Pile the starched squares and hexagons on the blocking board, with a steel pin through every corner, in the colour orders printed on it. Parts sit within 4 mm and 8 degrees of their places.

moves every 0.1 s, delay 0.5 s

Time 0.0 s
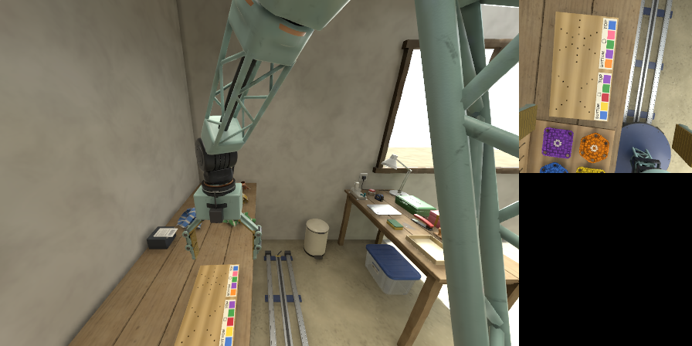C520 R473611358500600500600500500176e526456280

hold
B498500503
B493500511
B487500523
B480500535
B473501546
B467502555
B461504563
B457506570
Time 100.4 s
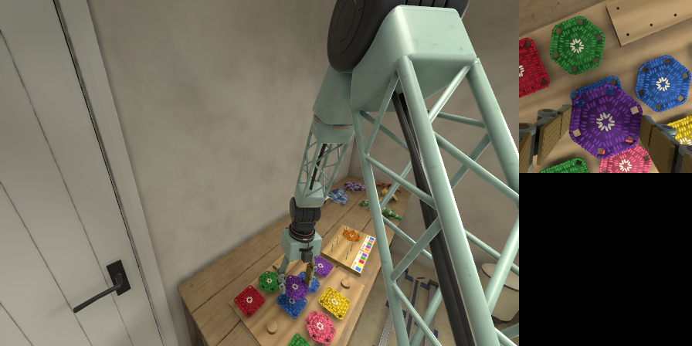C520 R538663377498600499596502526097e545473325

R543501538502499498500
R543502538
R543502538
R543502539
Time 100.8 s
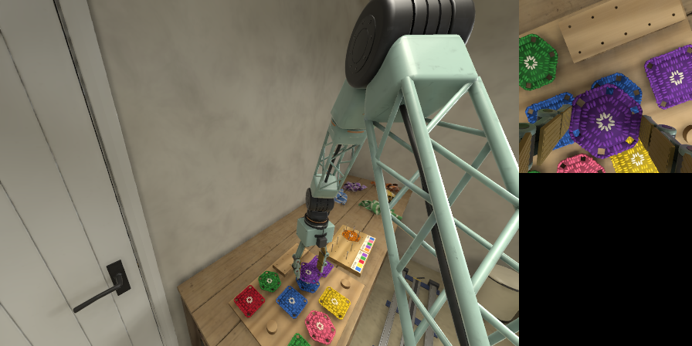C520 R556663393498600498596502527097e556478333

R543501538
R543501538
R543502539
R543502539
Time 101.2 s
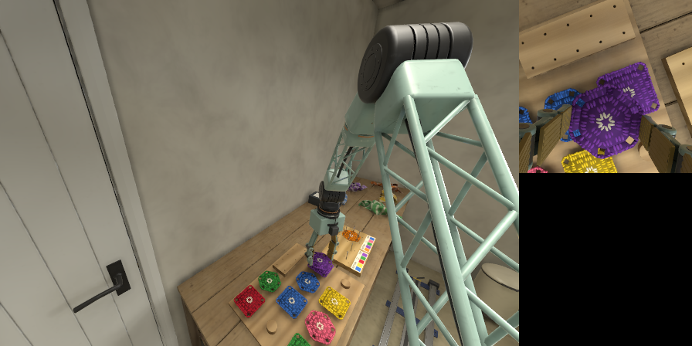C520 R574663410498600499596502528097e566484341

R543502539502499498500
R543502538
R543502538
R543502539
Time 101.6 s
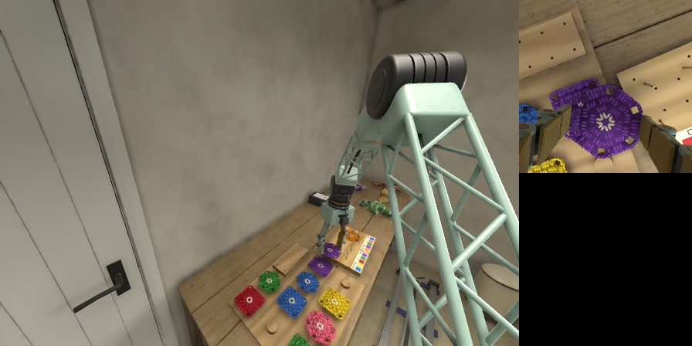C520 R592663426498600499596502528097e576492348

R543502539
R543502539502499499500
R542503538
R540505537
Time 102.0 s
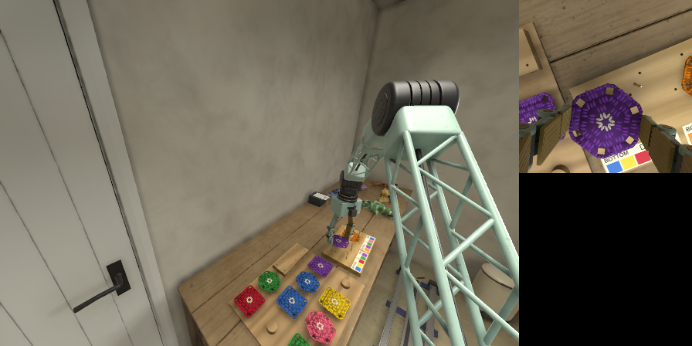C520 R609663442499600499596501529097e586503356

R537507534
R529510526
R520512517
R510508509
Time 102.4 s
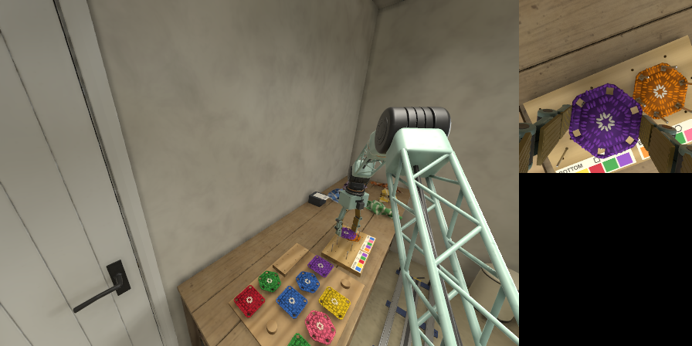C520 R627663458499600498596502529097e596516365

hold
R500501500
hold
R500501500
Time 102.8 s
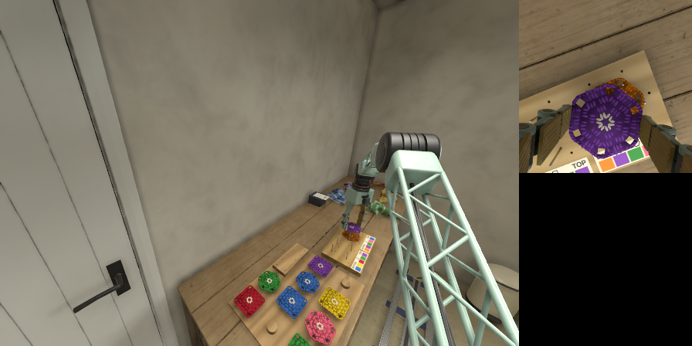C520 R642665472498600498596502530097e605532372

hold
R500503500
R500510500
R500516500
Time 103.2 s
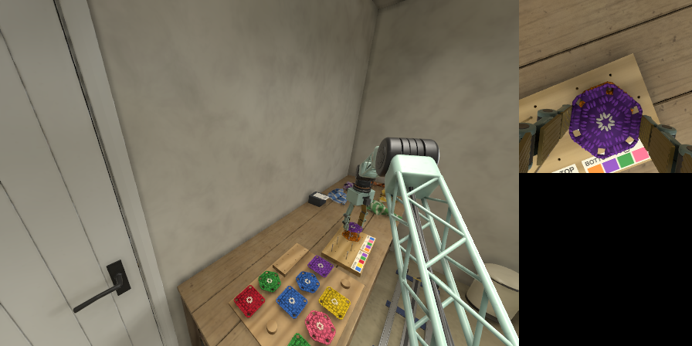C520 R645667474500600500596500530097e606534373

R500519500
R500520500
R500522500
R500521500
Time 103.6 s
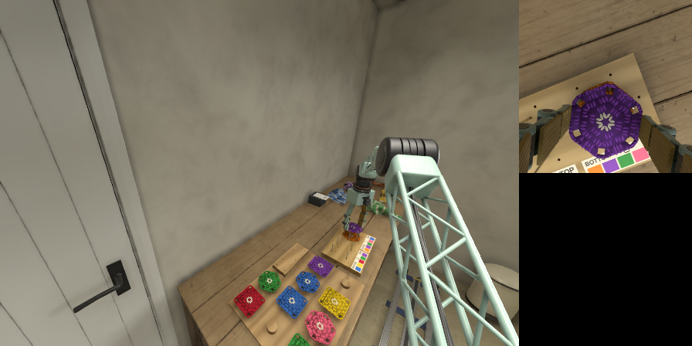C520 R645667474500600500596500530097e606535374

R500516500
R500509500
hold
hold
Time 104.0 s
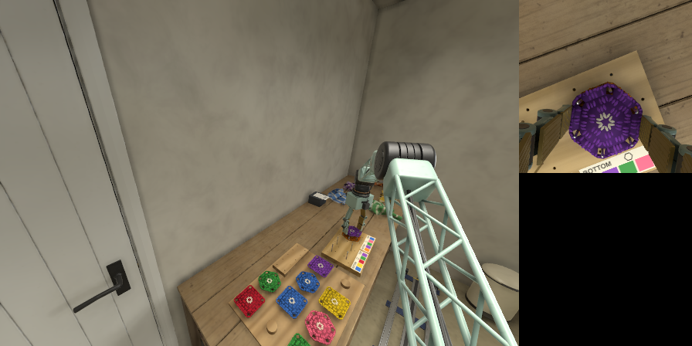C520 R645675474500600500596500529097e606539375

hold
R500501500500500500514
hold
hold
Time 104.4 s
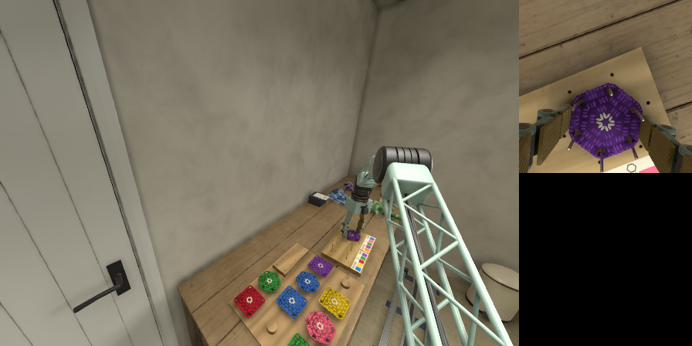C520 R645682474500600500596500529097e607542377

hold
hold
hold
R500493500
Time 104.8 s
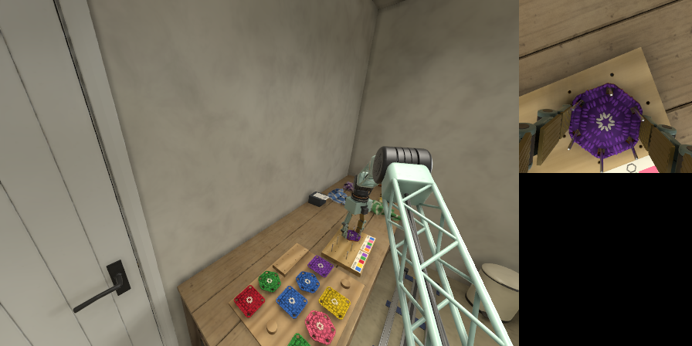C520 R645682474500600500596500530097e607542377

R500478500
R496464498
R488458493
R476465487
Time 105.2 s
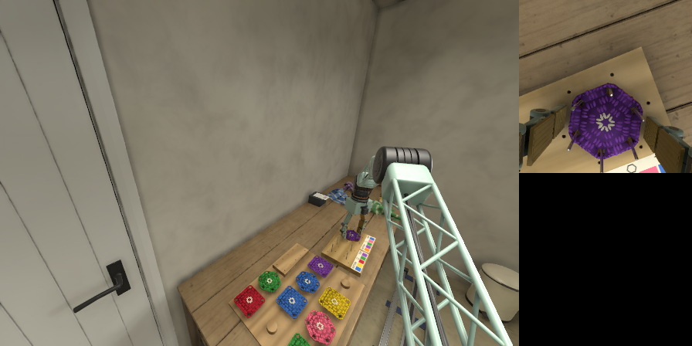C520 R645682474500600500596500530112e607542377

R463481479
R455495474
R452500472
R453499472499501500500
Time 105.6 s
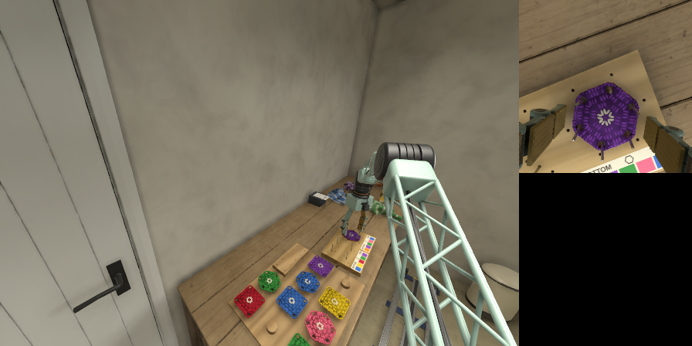C520 R644674474500600500596500530112e606537375

R452499473
R452500473
R453500473
R453500473
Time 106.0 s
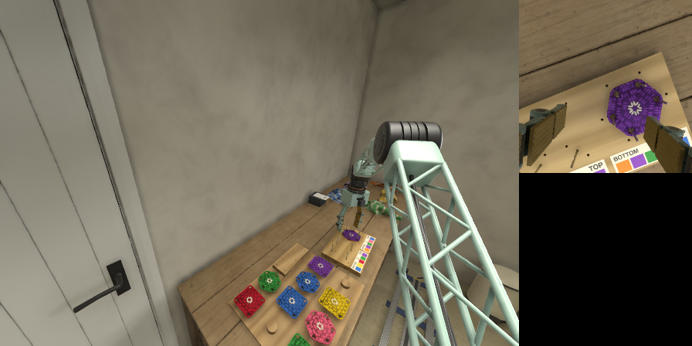C520 R630665466500600501596499529112e597521368

R453500472498501502500
R452500473
R453500473
R452500473
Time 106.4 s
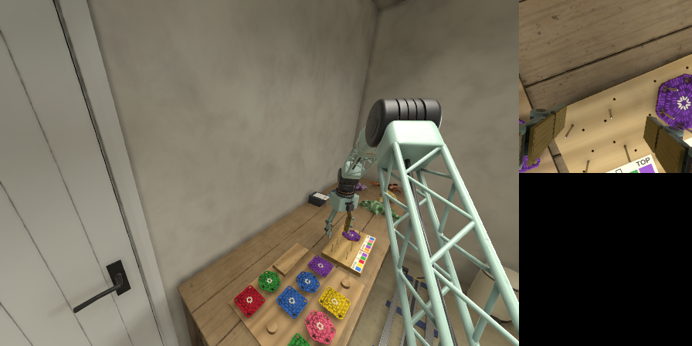C520 R610664454501600502596498529112e585508362

R453500473
R453500473
R453500473498501501500
R452499473
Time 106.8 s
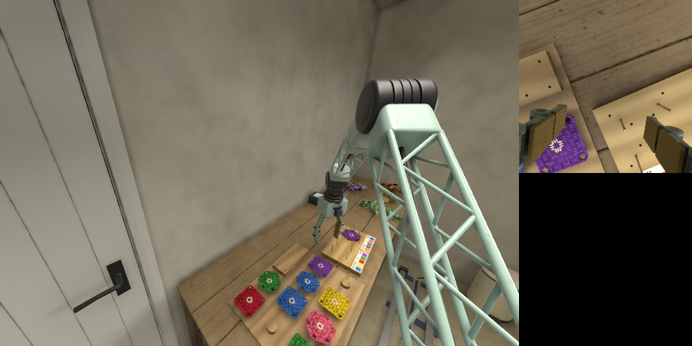C520 R590664442501600502596499528112e574499356

R452500474
R452500474
R452500473
R453500473
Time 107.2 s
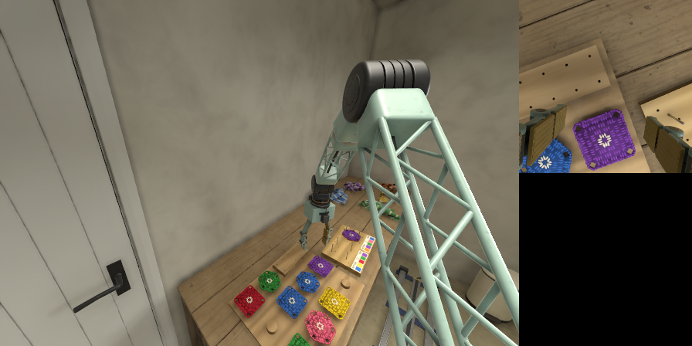C520 R570664430501600501596499528112e562492350

R453500473499501502500
R452501474
R452500474
R455505475
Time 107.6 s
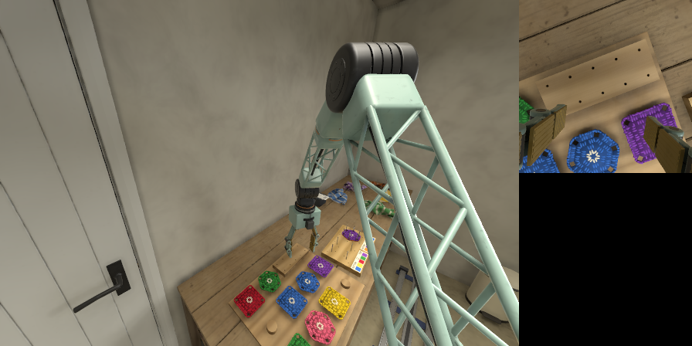C520 R549664419502600501596498527112e550487345

R462518478
R472529486
R486533493
R495525498
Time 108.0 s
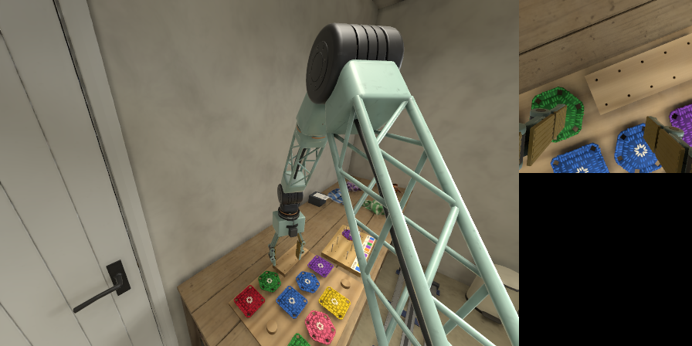C520 R529664407501600501597498526112e538483339

R499513500
hold
hold
hold
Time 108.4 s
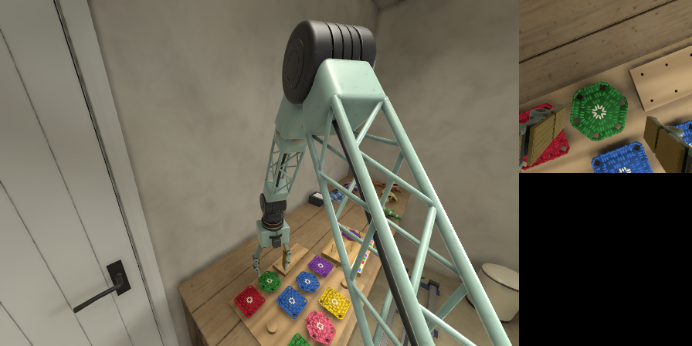C520 R513671398501600501597498526112e528485338

R500508500
R500515500
R500516501
R500510500
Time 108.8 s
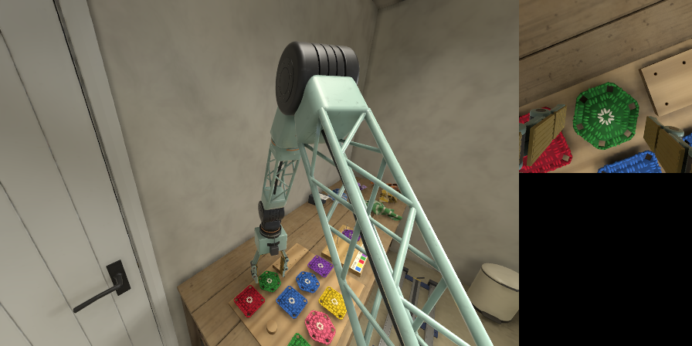C520 R512677397500600500597500526112e526489343

R500505499
hold
R500500500
hold
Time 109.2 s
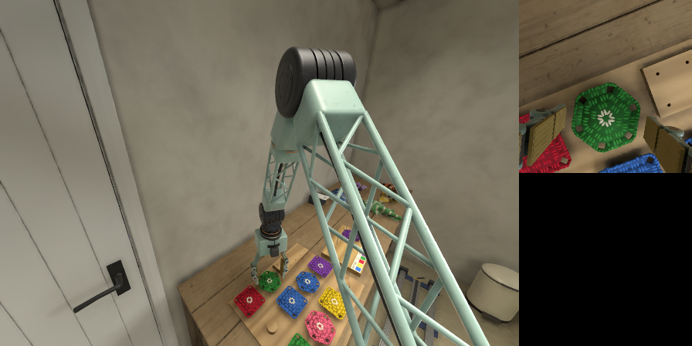C520 R512681397500600500597500526112e526491345

R500500500500500500481
hold
R500500500
hold
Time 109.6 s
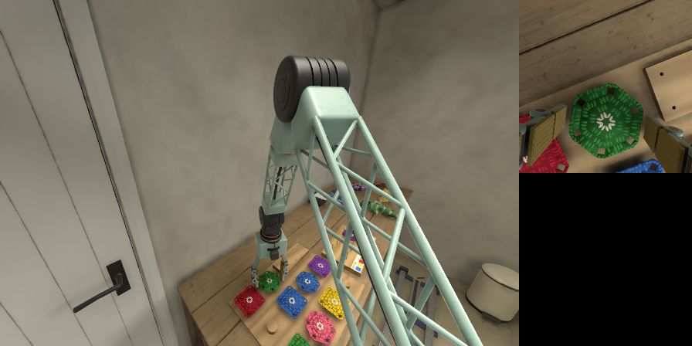C520 R512683397500600500597500526112e525493347

hold
hold
R501498500500500500493
R502486501500500500504
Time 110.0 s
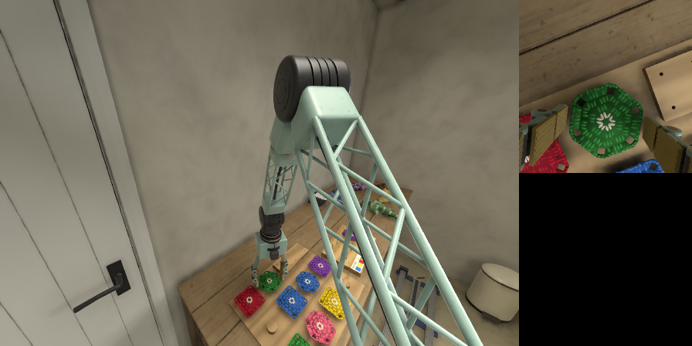C520 R512683397500600500597500526103e525492347

R505472503
R515464509
R527465516
R539472522
R545481525
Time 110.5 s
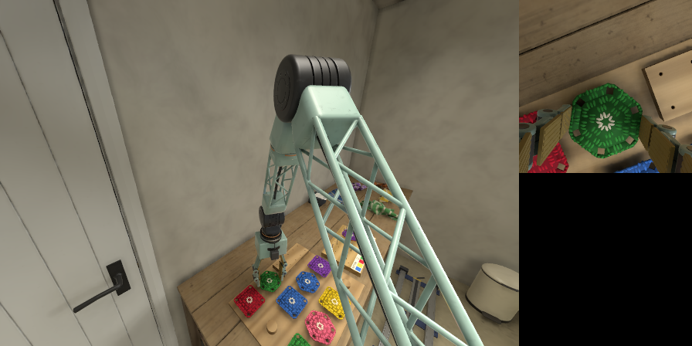C520 R512683397500600500597500526097e525492347

R548489528
R549494529
R549497528501499498500
R549500528
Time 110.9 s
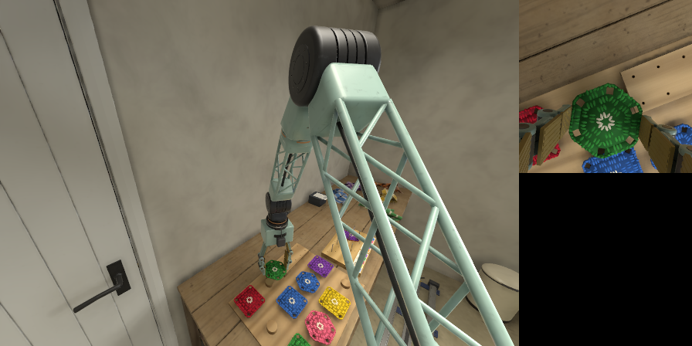C520 R520668402499600500597501526097e532485340

R549500528
R549501529
R549501529
R550501528
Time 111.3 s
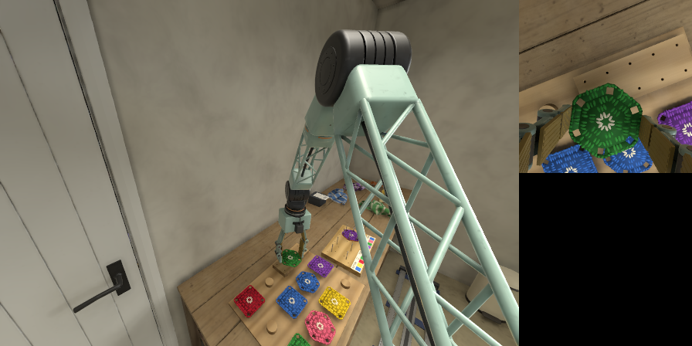C520 R540663413498600499597502526097e545485342

R550501528501499498500
R550501528
R549502529
R549501528
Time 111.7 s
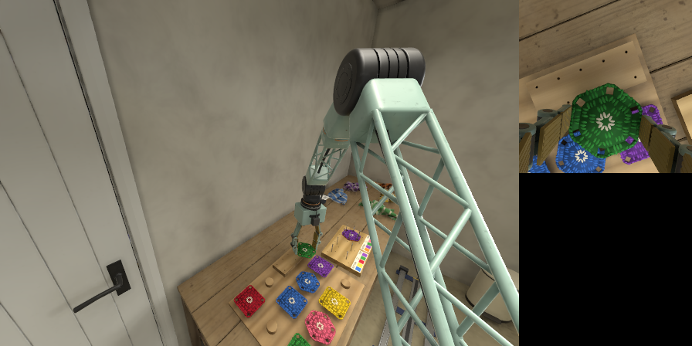C520 R560663425499600499596502527097e557489347

R550501528
R550501528501499499500
R549501529
R549502528
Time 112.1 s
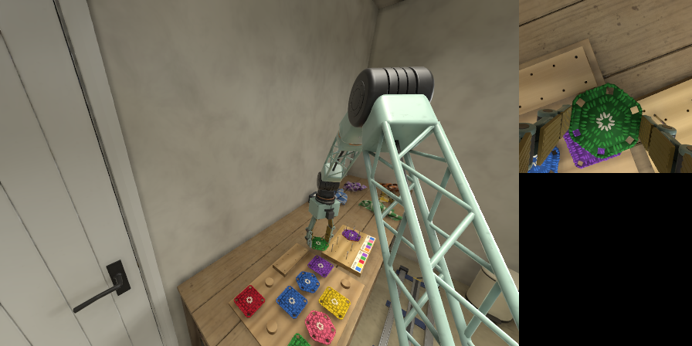C520 R581663437499600499596501528097e568496353

R549501528
R549501528
R549502528
R549503528502499498500
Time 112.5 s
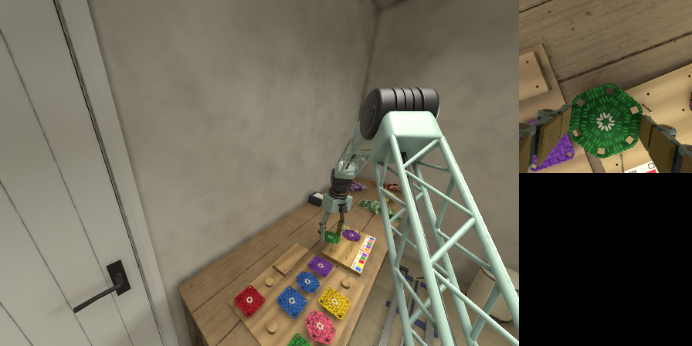C520 R602663449499600498596502529097e580504359

R547504527
R543506525
R533509519
R522511513
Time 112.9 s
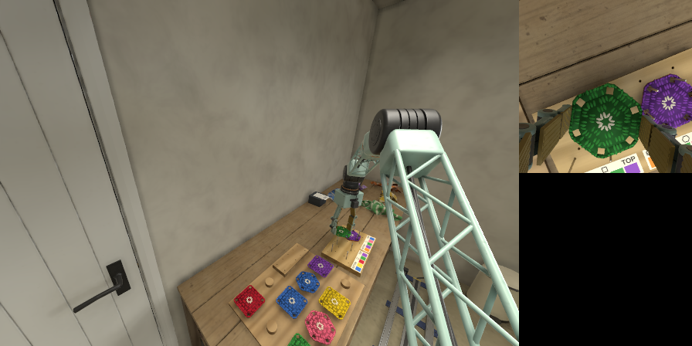C520 R622663461498600498596502529097e592515365

R510507506
R503503503
hold
hold
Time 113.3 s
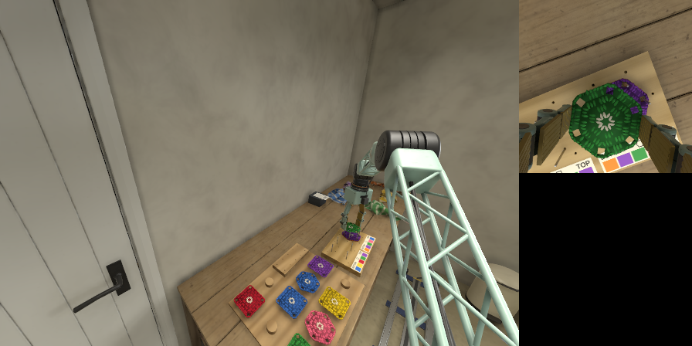C520 R641664471499600499596502529097e603529371

hold
hold
R500507500
R500515500
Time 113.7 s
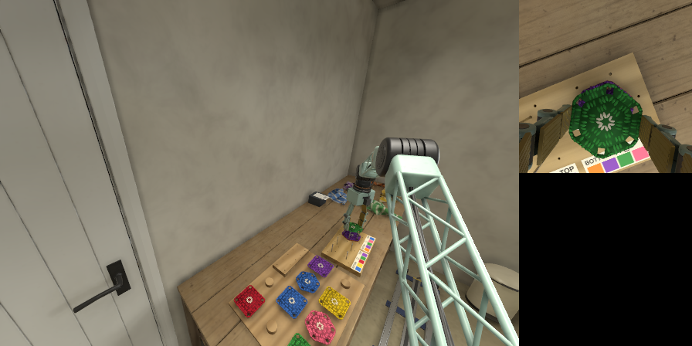C520 R645667474500600500596500529097e606535374

R500526500
R500531500
R500526500
R500515500
R500505500
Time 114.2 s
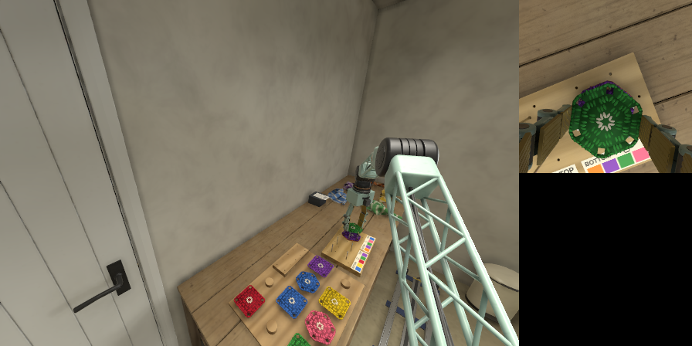C520 R645669474500600500596500529097e606535374

hold
hold
hold
R500501500500500501514
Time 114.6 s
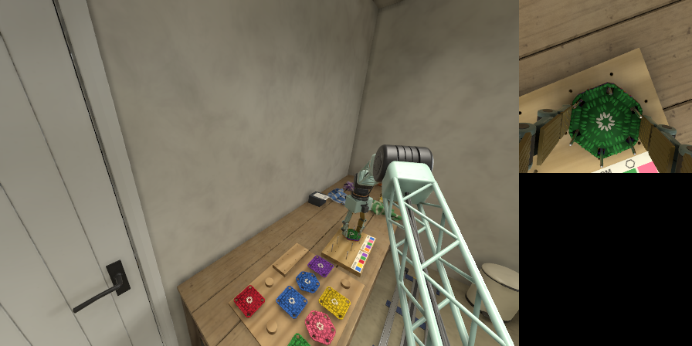C520 R645680474500600500596500529097e607541376

hold
hold
hold
hold
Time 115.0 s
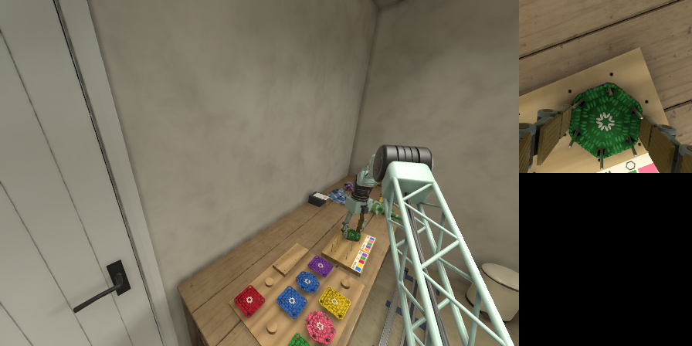C520 R645680474500600500596500529097e607541376

hold
hold
hold
R500492500
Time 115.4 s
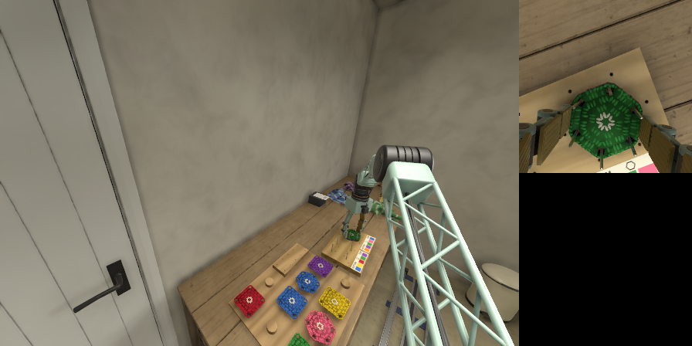C520 R645680474500600500596500529097e607541376

R500476500
R496463495
R489460485
R480468474
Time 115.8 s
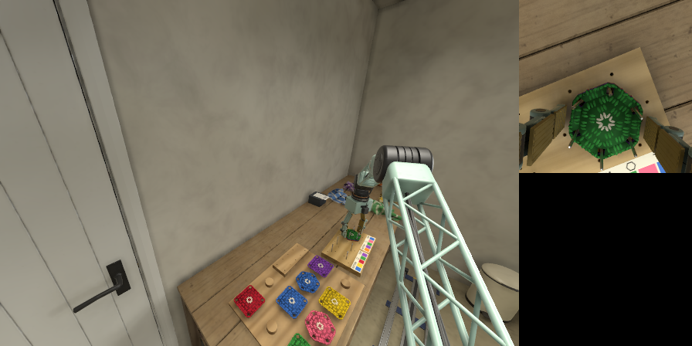C520 R645681474500600500596500529112e607541376

R472480463
R468490456
R467495453498501500500
R466497453
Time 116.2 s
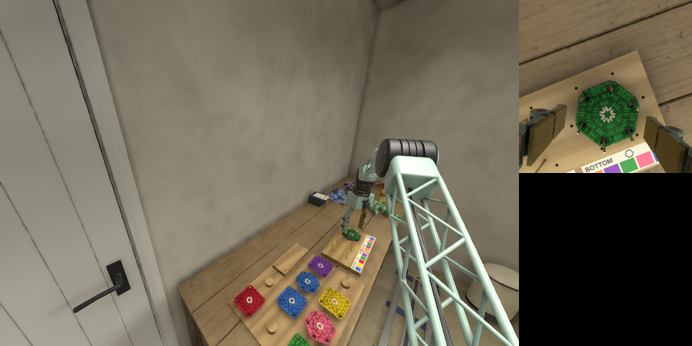C520 R644670472500600501596500529112e606536374

R465499454
R466499454
R467499454
R466500454
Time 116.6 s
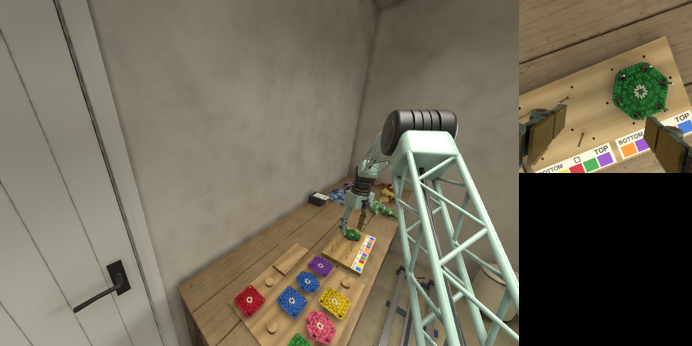C520 R632662456500600502596499529112e599516363

R466500454
R466500454498501501500
R467500454
R466500454
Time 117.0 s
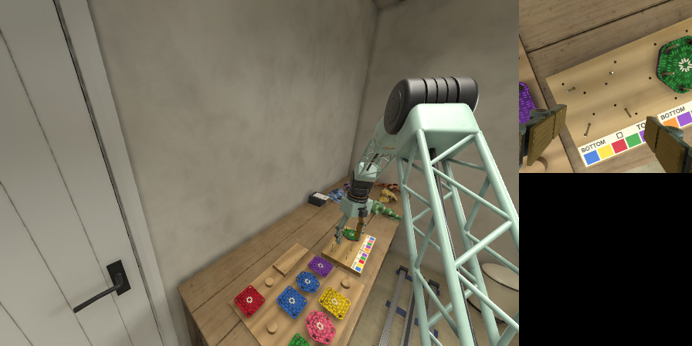C520 R618662437501600502596498528112e591500353

R467500455497501502500
R466500455
R466501454
R466500453498500501500
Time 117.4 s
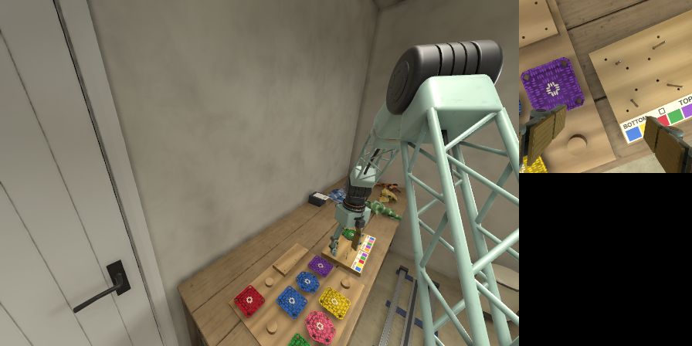C520 R603662417501600502596498528112e583489342

R466500454
R467500455
R467501454
R466503454498501502500
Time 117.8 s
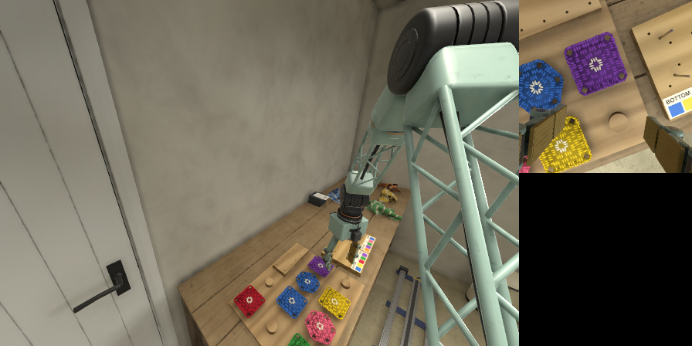C520 R589662397501600502596499527112e575480333

R466506455
R468513457
R472523462
R479531471
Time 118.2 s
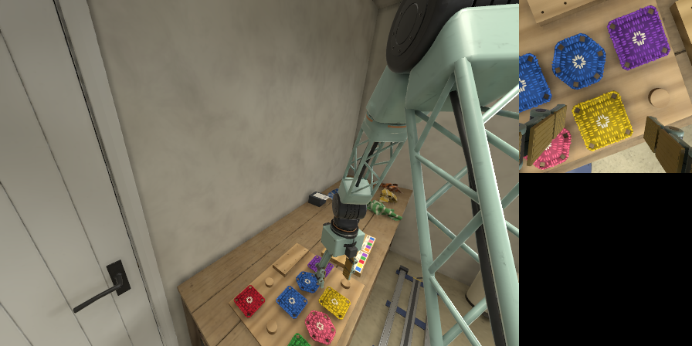C520 R575662378501600502596498527112e567473324

R488533484
R495526493498500501500
R499513498
hold
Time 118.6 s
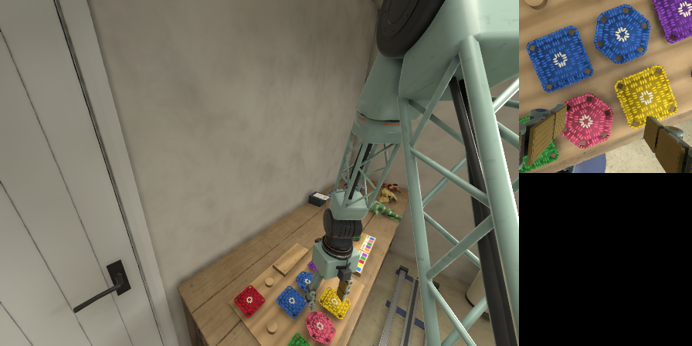C520 R561666359501600502597499526112e559469319

hold
hold
R500508501
R500514500
